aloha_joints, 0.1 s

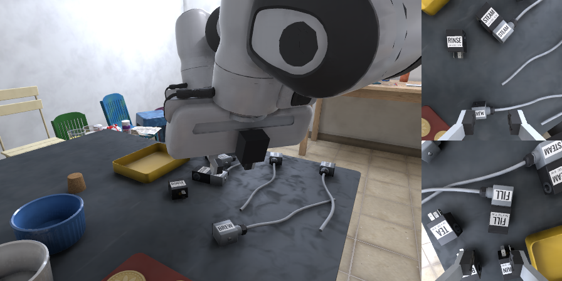R joints 11 71 41 45 -29 84 -134, 708 27 60, -25 4 -97, 14 99 1, 42. L joints 8 1 14 154 13 9 -21, 498 199 99, 25 -14 -96, -50 -87 0, 38. Camera 276 493 269, 63 -70 -34, -74 -67 1
[0.140, 0.021, 0.238, 2.685, 0.227, 0.154, -0.362, 0.48, 0.198, 1.237, 0.715, 0.780, -0.504, 1.472, -2.341, 0.52]

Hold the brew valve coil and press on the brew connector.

[0.137, -0.041, 0.224, 2.765, 0.274, 0.137, -0.363, 0.48, 0.197, 1.217, 0.696, 0.767, -0.556, 1.450, -2.460, 0.52]
